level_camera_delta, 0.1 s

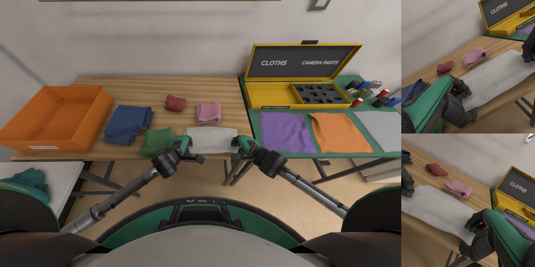R 153 545 264, -21 97 13, 0 -13 99, 37, tips 15 21 124, 21 73 125, 4 73 126, -12 73 122, -27 75 109. L -50 546 266, 20 97 14, -1 15 -99, 37, tips 15 -21 124, 21 -73 125, 4 -73 125, -12 -73 121, -27 -75 109. Base. Head 0 54. Camera 571, 0 84 54, 100 0 0

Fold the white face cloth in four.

R501498493493500500501t500500500i500501500m500501499r500500500 L498498494492500500500t500501500i500500500m500500500l500500500
